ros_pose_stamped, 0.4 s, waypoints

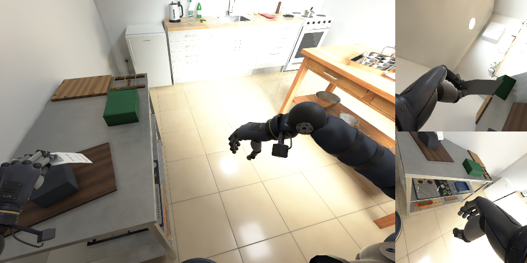R 421 -210 180, 0 0 -100, 71 71 0, 35, tips 15 22 124, 21 71 125, 4 72 125, -12 73 121, -27 74 109. L 469 373 212, 91 9 -40, -40 41 -82, 0, tips 15 -41 125, 24 -53 126, 6 -53 125, -10 -41 61, -21 -40 55. Base. Head -9 46. Camera 129 -13 610, 69 -11 -72, -16 -99 0
right_pose: {position: {x: 0.4212, y: -0.2096, z: 0.1802}, orientation: {x: 0.383, y: 0.924, z: 0.002, w: 0.001}}
right_gripper: {position: 0.0350}
right_thumb: {thumb_x: 0.0150, thumb_y: 0.0216, thumb_z: 0.1245}
right_index: {index_x: 0.0208, index_y: 0.0715, index_z: 0.1252}
right_middle: {middle_x: 0.0041, middle_y: 0.0719, middle_z: 0.1251}
right_ring: {ring_x: -0.0123, ring_y: 0.0726, ring_z: 0.1214}
right_little: {little_x: -0.0274, little_y: 0.0745, little_z: 0.1092}
left_pose: {position: {x: 0.4692, y: 0.3732, z: 0.2121}, orientation: {x: -0.472, y: 0.691, z: -0.264, w: 0.479}}
left_gripper: {position: 0.0000}
left_thumb: {thumb_x: 0.0151, thumb_y: -0.0406, thumb_z: 0.1247}
left_index: {index_x: 0.0241, index_y: -0.0532, index_z: 0.1256}
left_middle: {middle_x: 0.0059, middle_y: -0.0526, middle_z: 0.1252}
left_ring: {ring_x: -0.0104, ring_y: -0.0410, ring_z: 0.0607}
left_little: {little_x: -0.0214, little_y: -0.0401, little_z: 0.0552}
base: {forward: 0.0000, left: 0.0000, turn_left: 0.000}
head: {pan: -0.164, tilt: 0.799}

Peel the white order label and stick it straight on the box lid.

right_pose: {position: {x: 0.4214, y: -0.2096, z: 0.1801}, orientation: {x: 0.383, y: 0.924, z: 0.002, w: 0.001}}
right_gripper: {position: 0.0348}
right_thumb: {thumb_x: 0.0148, thumb_y: 0.0219, thumb_z: 0.1247}
right_index: {index_x: 0.0210, index_y: 0.0713, index_z: 0.1253}
right_middle: {middle_x: 0.0040, middle_y: 0.0717, middle_z: 0.1249}
right_little: {little_x: -0.0275, little_y: 0.0746, little_z: 0.1092}
left_pose: {position: {x: 0.4862, y: 0.2763, z: 0.2152}, orientation: {x: -0.502, y: 0.667, z: -0.244, w: 0.493}}
left_thumb: {thumb_x: 0.0141, thumb_y: -0.0466, thumb_z: 0.1227}
left_index: {index_x: 0.0235, index_y: -0.0509, index_z: 0.1248}
left_middle: {middle_x: 0.0059, middle_y: -0.0486, middle_z: 0.1232}
left_ring: {ring_x: -0.0106, ring_y: -0.0412, ring_z: 0.0604}
left_little: {little_x: -0.0214, little_y: -0.0401, little_z: 0.0542}
base: {forward: 0.0001, left: 0.0000, turn_left: 0.001}
head: {pan: -0.162, tilt: 0.799}
